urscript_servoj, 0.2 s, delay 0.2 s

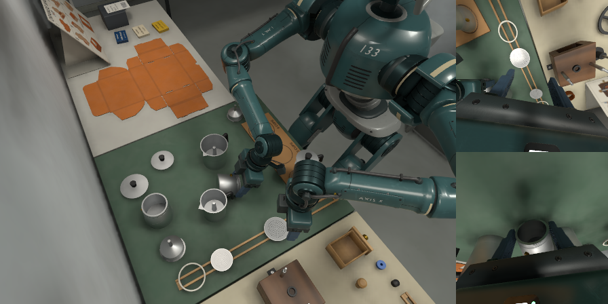R joints 76 0 -100 79 -124 84 -73, 487 47 816, 36 -14 -92, 37 93 0, 67. L joints 108 53 -111 100 100 -82 10, 470 271 961, 0 0 -100, 56 83 0, 70. Torso joints 376. Base. Camera 750 447 1674, -28 -50 -82, -87 49 0
servoj([1.3329, 0.0032, -1.7446, 1.3845, -2.1618, 1.4635, -1.2792]) # right
rq_move(100) # right
servoj([1.8906, 0.9193, -1.9416, 1.7436, 1.7409, -1.4324, 0.1773]) # left
rq_move(94) # left
set_torso([0.376])
set_base([0.000, 0.000, 0.0000])

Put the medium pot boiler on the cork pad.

servoj([1.3494, 0.0115, -1.7349, 1.4169, -2.1501, 1.4855, -1.2678]) # right
rq_move(125) # right
servoj([1.8910, 0.9201, -1.9416, 1.7453, 1.7405, -1.4324, 0.1783]) # left
set_base([0.000, 0.000, -0.0001])
